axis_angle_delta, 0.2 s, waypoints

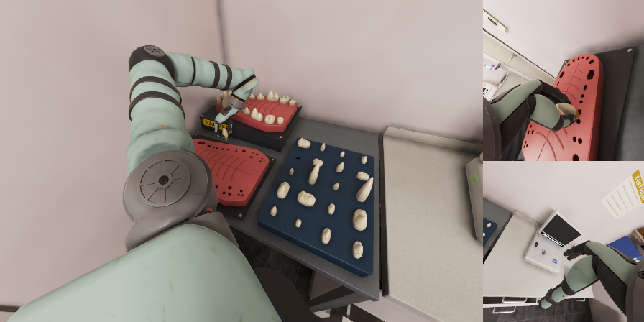R 429 -172 490, 0 0 -100, 100 0 0, 81, tips 13 -10 103, 18 89 104, 3 90 105. L 277 576 75, 1 0 -100, 100 -1 1, 15, tips 13 -26 104, 20 -54 106, 5 -52 105. Base. Head 58 44. Camera 68 72 468, 33 62 -71, 85 -52 -5

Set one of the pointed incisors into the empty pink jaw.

right position: 0.0 0.0 0.0
left position: -3.6 3.8 0.2; rotation: 0.11 0.04 -0.99 5.5; gripper: 0.0; thumb: 0.1 -1.0 -0.3; index: -0.1 0.7 -0.2; middle: 0.0 0.3 -0.1
base: 0.0 0.0 0.0
